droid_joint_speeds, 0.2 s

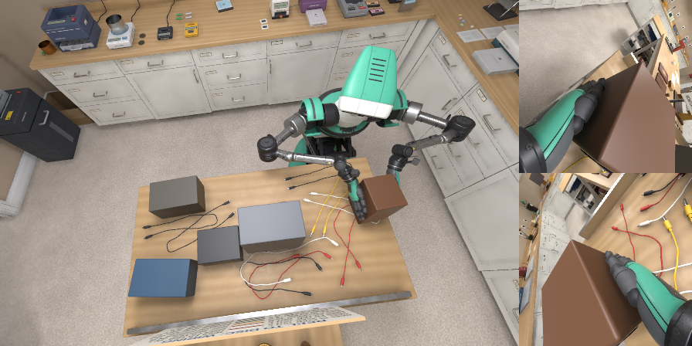R joints 120 57 -85 125 66 -52 153, 571 -19 128, 30 92 -27, 75 -40 -53, 31, tips 56 103 74, 26 144 97, 5 154 101, -17 146 96, -40 123 84. L joints 123 51 -88 128 58 -60 169, 560 -2 122, 40 -87 -27, -68 -48 55, 30, tips 55 -104 74, 27 -144 97, 4 -153 102, -18 -145 97, -40 -123 85. Torso joints 99. Base. Camera 849 -498 1110, -43 0 -90, 10 99 -5

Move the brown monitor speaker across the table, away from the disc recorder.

[0.00, -0.05, 0.00, -0.01, -0.03, -0.02, 0.04, 0.70, 0.000, 0.000, 0.000, 0.000, 0.000, 0.000, 0.000, 0.000, 0.000, 0.000, 0.000, 0.000, 0.005, -0.004, 0.004, 0.00, -0.02, 0.01, -0.01, 0.00, -0.01, 0.01, 0.69, 0.000, 0.000, 0.000, 0.000, 0.000, 0.000, 0.000, 0.000, 0.000, 0.000, 0.000, 0.000, 0.000, 0.000, 0.000, 0.000, 0.000, 0.000, 0.00]
